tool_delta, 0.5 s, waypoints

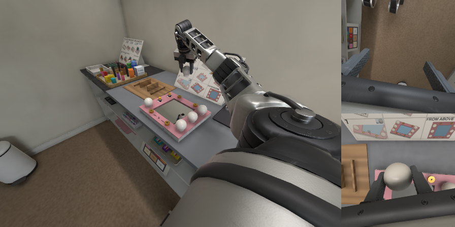R 93 228 671, 18 94 30, 86 0 -51, 49. L -320 37 -61, 0 100 0, -68 0 -74, 110. Base. Head -48 39. Camera 433, 0 63 77, 100 0 0

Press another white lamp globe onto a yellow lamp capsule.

R446408528501500497490 B500500500
